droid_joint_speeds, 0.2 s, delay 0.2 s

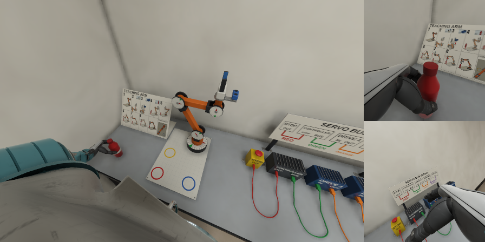R joints -41 15 34 141 53 -40 48, 323 -333 322, 61 62 -49, 73 -68 4, 96, tips 15 -12 123, 21 106 124, 4 106 125. L joints 153 147 -142 56 118 -37 -33, 230 633 75, 59 -39 -71, -55 -83 0, 49, tips 16 -13 125, 21 -78 126, 4 -78 126. Torso joints 495. Base. Head 32 44. Camera 91 43 735, 61 38 -70, 53 -85 0

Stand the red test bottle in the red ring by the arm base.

[0.00, 0.00, 0.00, 0.00, 0.00, 0.00, 0.00, 0.00, 0.000, 0.000, 0.000, 0.000, 0.000, 0.000, 0.000, 0.000, 0.000, 0.00, 0.00, 0.00, 0.00, 0.00, 0.00, 0.00, 0.68, 0.012, -0.138, -0.048, -0.004, 0.088, -0.026, 0.000, 0.058, -0.016, 0.000, 0.000, 0.000, 0.00, 0.00, 0.00]
